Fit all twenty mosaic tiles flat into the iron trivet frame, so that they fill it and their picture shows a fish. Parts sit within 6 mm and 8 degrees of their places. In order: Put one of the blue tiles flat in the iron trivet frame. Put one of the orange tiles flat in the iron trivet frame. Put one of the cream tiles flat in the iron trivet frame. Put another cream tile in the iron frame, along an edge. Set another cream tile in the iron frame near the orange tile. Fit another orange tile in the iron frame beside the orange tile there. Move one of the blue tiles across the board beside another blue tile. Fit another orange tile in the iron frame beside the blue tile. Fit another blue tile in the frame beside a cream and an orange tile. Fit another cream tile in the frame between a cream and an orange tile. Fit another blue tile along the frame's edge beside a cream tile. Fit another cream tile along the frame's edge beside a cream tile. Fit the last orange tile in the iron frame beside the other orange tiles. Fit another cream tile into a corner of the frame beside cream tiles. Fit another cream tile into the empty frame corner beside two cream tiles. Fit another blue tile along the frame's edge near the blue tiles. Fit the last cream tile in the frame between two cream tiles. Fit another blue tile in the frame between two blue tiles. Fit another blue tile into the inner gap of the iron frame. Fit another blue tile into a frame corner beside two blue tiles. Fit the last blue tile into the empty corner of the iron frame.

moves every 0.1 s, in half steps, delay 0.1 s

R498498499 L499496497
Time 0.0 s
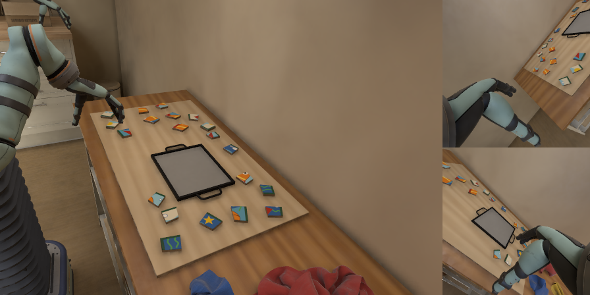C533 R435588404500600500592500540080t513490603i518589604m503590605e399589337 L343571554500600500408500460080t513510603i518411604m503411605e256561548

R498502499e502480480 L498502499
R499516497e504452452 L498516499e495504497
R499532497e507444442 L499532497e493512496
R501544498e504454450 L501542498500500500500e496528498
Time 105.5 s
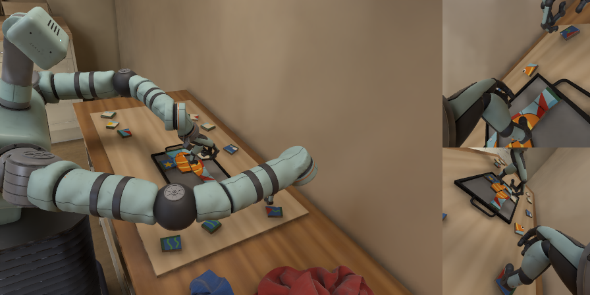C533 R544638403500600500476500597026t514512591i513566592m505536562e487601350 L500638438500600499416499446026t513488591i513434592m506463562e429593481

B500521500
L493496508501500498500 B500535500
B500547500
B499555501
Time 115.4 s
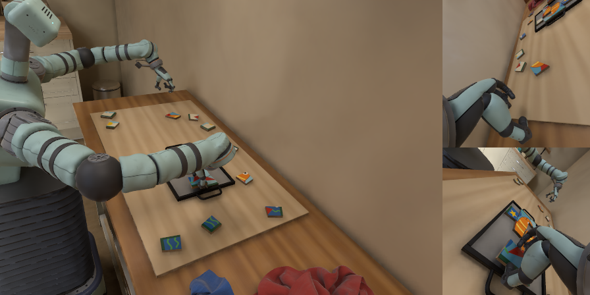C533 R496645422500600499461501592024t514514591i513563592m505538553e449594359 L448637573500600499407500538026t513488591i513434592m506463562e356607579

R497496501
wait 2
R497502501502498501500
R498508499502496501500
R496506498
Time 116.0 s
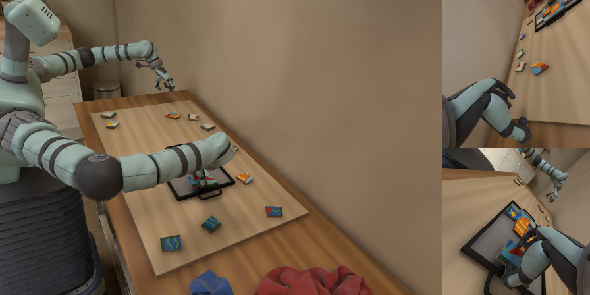C533 R496645423500600500461500592024t514514591i513563592m505538553e450595359 L448637573500600499407500538026t513488591i513434592m506463562e356607579

R496504500
R497506501
R498510499
R498510499
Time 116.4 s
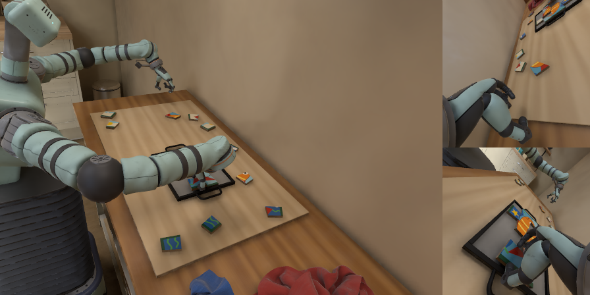C533 R496648422499600500460500592024t514514591i513563592m505538553e450596359 L448637573500600499407500538026t513488591i513434592m506463562e356607579

R497506501
hold
hold
R496496498500498500500
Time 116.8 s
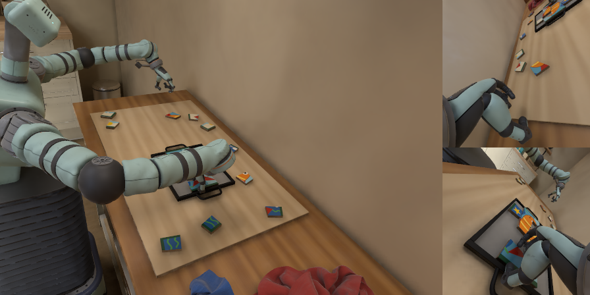C533 R496650423499600500460500592024t514514591i513563592m505538553e450596359 L448637573500600499407500538026t513488591i513434592m506463562e356607579

R496498498t499505499i501494499
R496498498t500502500i501498500
Rt500499500i500501500
Rt500498500i500502500
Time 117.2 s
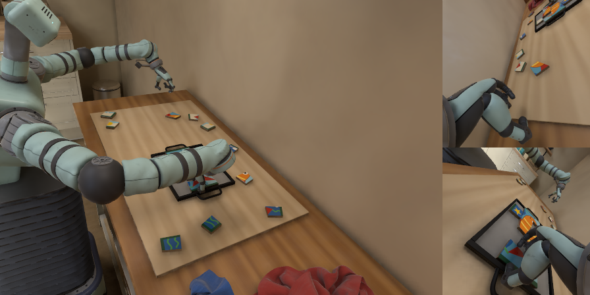C533 R496650422499600500459500591024t513514591i514563592m505538553e450596359 L448637573500600499407500538026t513488591i513434592m506463562e356607579

Rt499498500
Rt500499500i499502500m500500502
R497494501m500499505
R497488501m500500505
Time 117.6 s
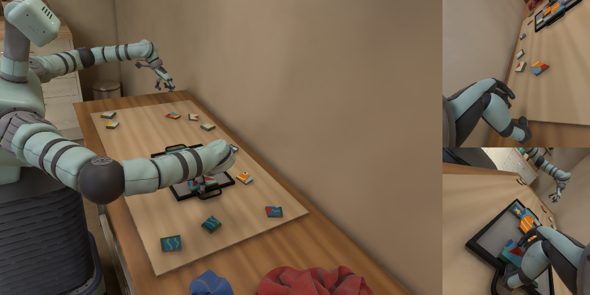C533 R496650422499600500459500591026t513512591i513565592m505537554e450596359 L448637573500600499407500538026t513488591i513434592m506463562e356607579

R495482502m500500505
R484476512498496499500m500500505
R470472527498490499500
R445470550500482500500
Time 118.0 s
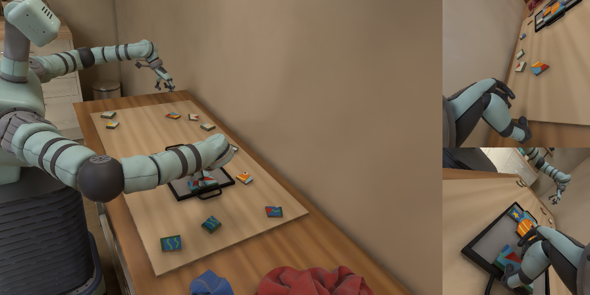C533 R494646424500600499457501590026t513512591i513566592m505537561e450595359 L448637573500600499407500538026t513488591i513434592m506463562e356607579

R426470569502476501500
R416474579502474501500
R412478582500472500500e526504537
R411488584500470500500e530506546
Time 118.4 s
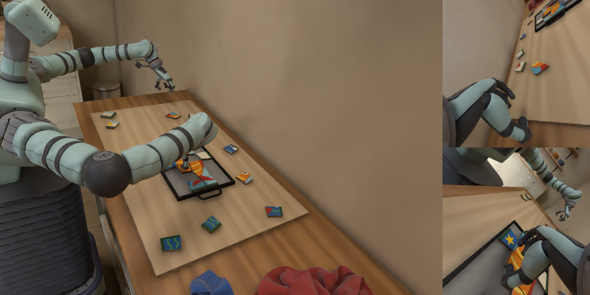C533 R478641440500600499441501581026t513512591i513566592m505537562e452595362 L448637573500600499407500538026t513488591i513434592m506463562e356607579

R411494584502472501500
R409496583502472501500
R409498583502470501500
R411498584502472501500
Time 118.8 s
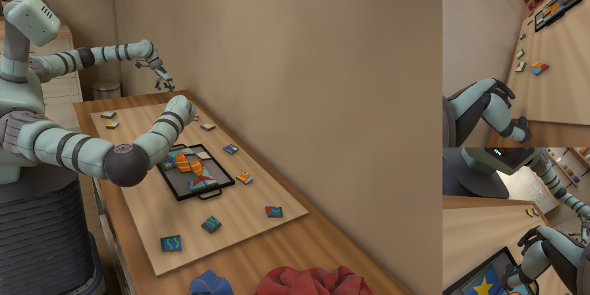C533 R458640458500600499425501566026t513512591i513566592m505537562e458597373 L448637573500600499407500538026t513488591i513434592m506463562e356607579

R412496582502472501500
R412496582502472501500e524512602
R412498582502472501500e518508610
R412498582502472501500
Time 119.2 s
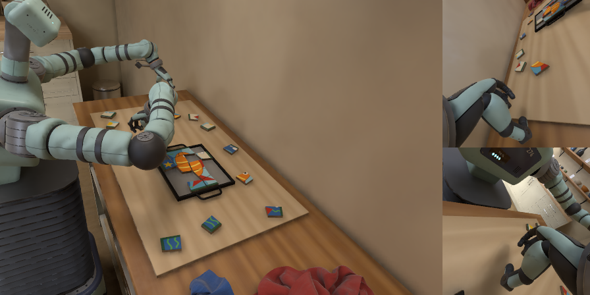C533 R439640477500600499412501548026t513512591i513566592m505537562e465600393 L448638573500600499407500538026t513488591i513434592m506463562e356607579

R412502582502472501500
R412514582502472501500
R413524580502472501500
R415526577502472501500
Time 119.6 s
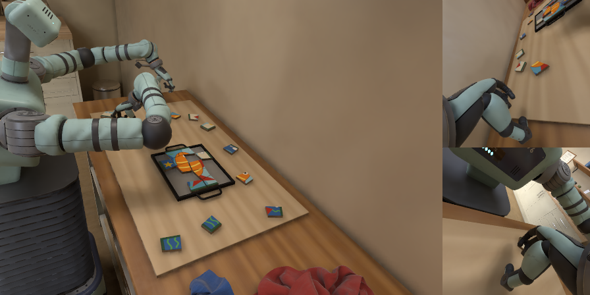C533 R420642495500600499404500528026t513512591i513566592m505537562e465602419 L448638573500600499407500538026t513488591i513434592m506463562e356607579

R422526572502476501500
R442524553503482499500
R465518531503488499500
R484510512
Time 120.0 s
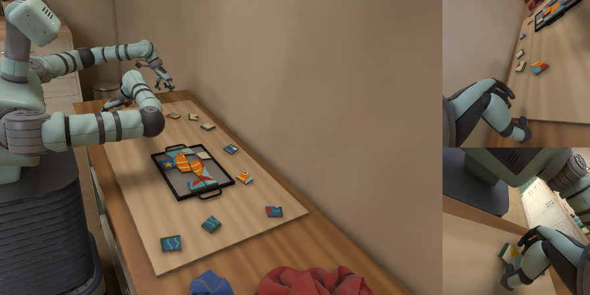C533 R405648509500600499401500511026t513512591i513566592m505537562e457607441 L448638573500600499407500538026t513488591i513434592m506463562e356607579

hold
hold
hold
R498496499
hold
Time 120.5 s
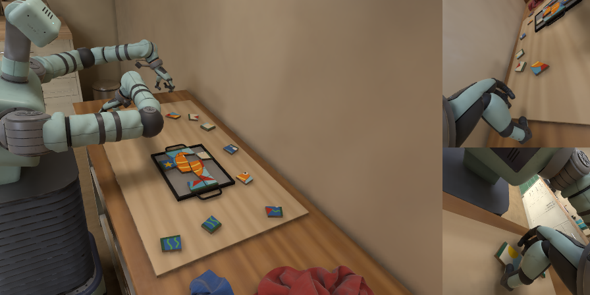C533 R404649510500600500400500510026t513512591i513566592m505537562e455608444 L448638573500600499407500538026t513488591i513434592m506463562e356607579

R499502497
R501512498
R501514498
R499510497
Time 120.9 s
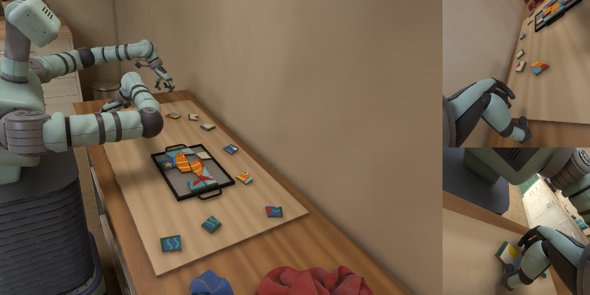C533 R404651510500600500400500510026t513512591i513566592m505537562e455609444 L448638573500600499407500538026t513488591i513434592m506463562e356607579

R499506497t501505500i501495500
hold
Ri501495500
Rt499500500
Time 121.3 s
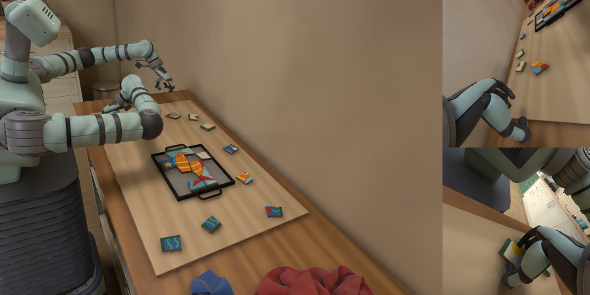C533 R404653510500600500400500510022t514515591i514563592m505537562e455611444 L448638573500600499407500538026t513488591i513434592m506463562e356607579

Rt499499499i500497499
Rt499502499i500495498m500500498
Rt501505498i501494497m500500497
Ri501495498
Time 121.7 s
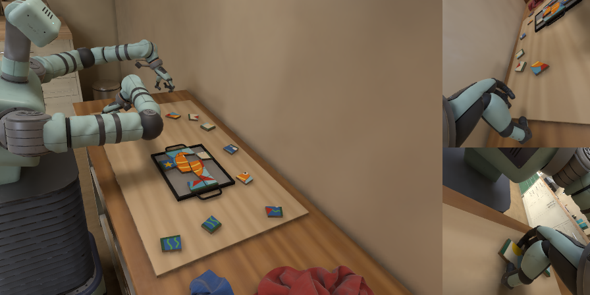C533 R404653510500600500400500510021t513515591i514561592m505537562e455611444 L448638573500600499407500538026t513488591i513434592m506463562e356607579

R499496497t501507498i501494498m500500497
R499494497
R499492497t500506499m500500497
R499488497i501493498
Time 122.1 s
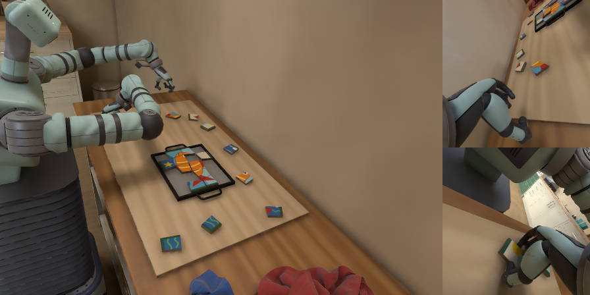C533 R404653510500600500400500510020t514516590i514561591m505537558e455611444 L448638573500600499407500538026t513488591i513434592m506463562e356607579

R499484497
R499480497m500500498
R503476495500504500500
R510472490500514500500
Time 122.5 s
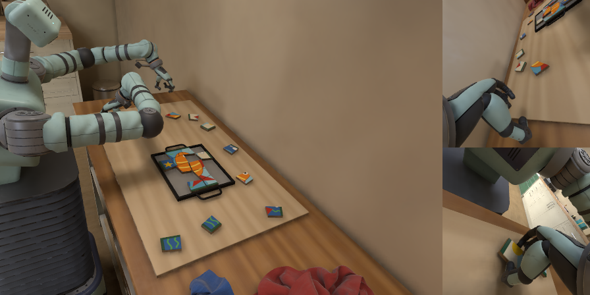C533 R404650510500600500401500510020t514516591i514561591m505537556e455609444 L448638573500600499407500538026t513488591i513434592m506463562e356607579

R524470481500528500500m500501498e522478460
R540470472500544500500e530474437
R549474465500554500500e531476421
R551476464500558500500e529476418
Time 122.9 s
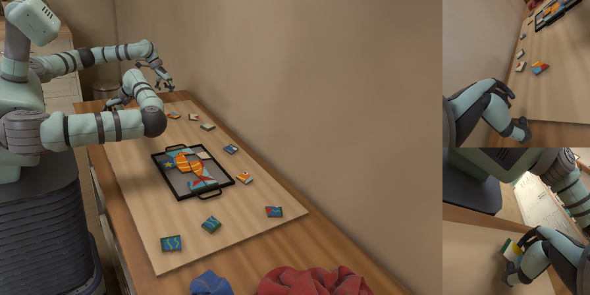C533 R410644507500600500405500531020t514516591i514561591m505538553e460604435 L448637573500600499407500538026t513488591i513434592m506463562e356607579

R551482464500560500500e523476417
R551490464500560500500
R554496463500560500500
R554498463500560500500
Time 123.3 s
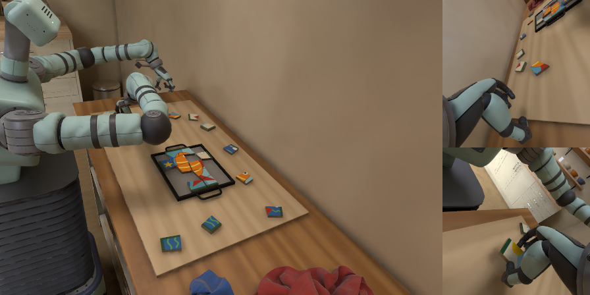C533 R422641499500600500429500570020t514516591i514561591m505538553e465598416 L448637573500600499407500538026t513488591i513434592m506463562e356607579

R551496464500560500500
R551496464500560500500
R553498465500560500500
R553498465498560499500
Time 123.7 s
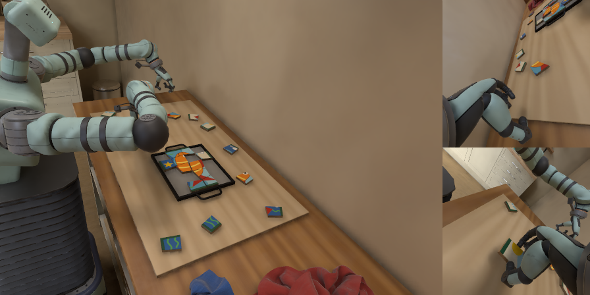C533 R434641492500600500468500595020t514516591i514561591m505538553e465592400 L448637573500600499407500538026t513488591i513434592m506463562e356607579

R551496464498560499500
R551496464500562500500
R553496465500562500500
R553498465500560500500
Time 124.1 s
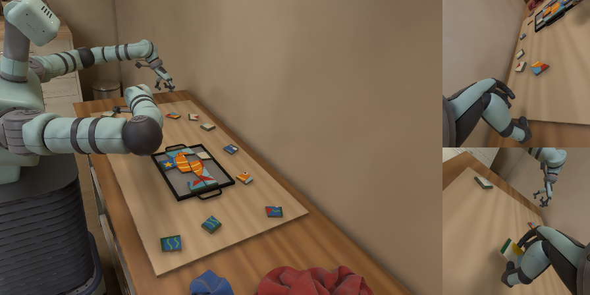C533 R446641484500600500514500599020t514516591i514561591m505538553e463588390 L448637573500600499407500538026t513488591i513434592m506463562e356607579

R550496466500560500500
R550496466498560499500
R550498466498562499500
R552498467498562499500
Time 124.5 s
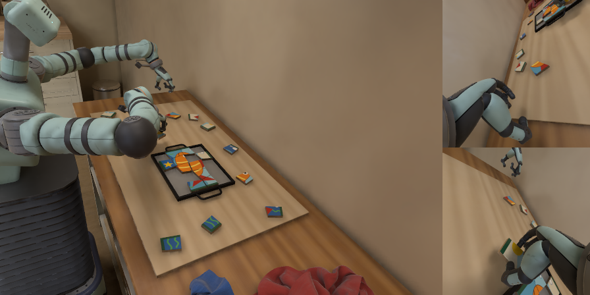C533 R458641476500600500557500582020t514516591i514561591m505538553e461586385 L448637573500600499407500538026t513488591i513434592m506463562e356607579

R553496465498562499500
R551496464500560500500
R551498464500560500500
R553498465498562499500
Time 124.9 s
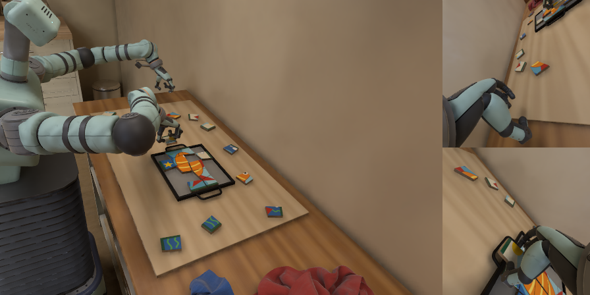C533 R470641469500600500588500548020t514516591i514561591m505538553e460583384 L448638573500600499407500538026t513488591i513434592m506463562e356607579

R552498467498562499500
R550496466498560499500e503484524
R550496466498560499500
R550498466498562499500
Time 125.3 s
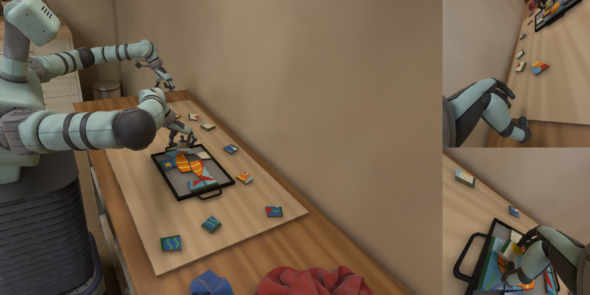C533 R482641461500600500600500503020t514516591i514561591m505538553e460581387 L448638573500600499407500538026t513488591i513434592m506463562e356607579

R551498464498562499500
R553496465500560500500
R550498466500560500500
R550498466498562499500
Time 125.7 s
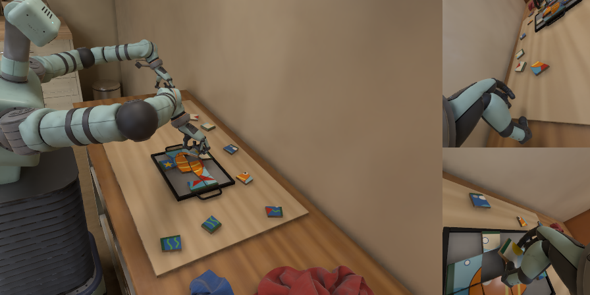C533 R494641454500600500590500457020t514516591i514561591m505538553e461578391 L448637573500600499407500538026t513488591i513434592m506463562e356607579

R550504466498560499500
R549514470500556500500
R539522474500546500500
R527520480500532500500
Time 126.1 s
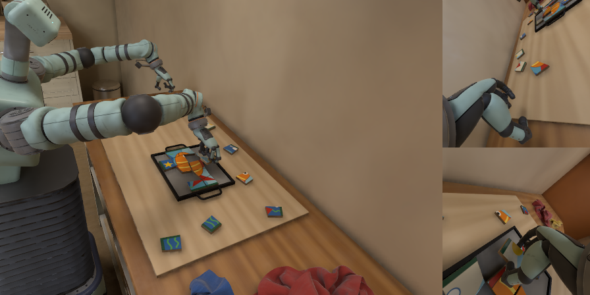C533 R506643447500600500562500422020t514516591i514561591m505538553e462578399 L448637573500600499407500538026t513488591i513434592m506463562e356607579

R513512489500518500500
L496496498
hold
R498496499501500498500
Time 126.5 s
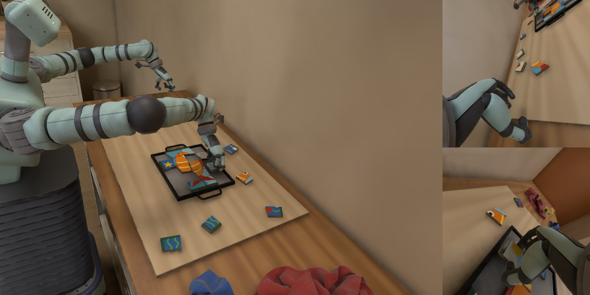C533 R510647444499600500548500413020t514516591i514561591m505538553e463580402 L448638573500600499407500538026t513488591i513434592m506463562e356607579

hold
R497500496
R497504494504500500500
R497506494
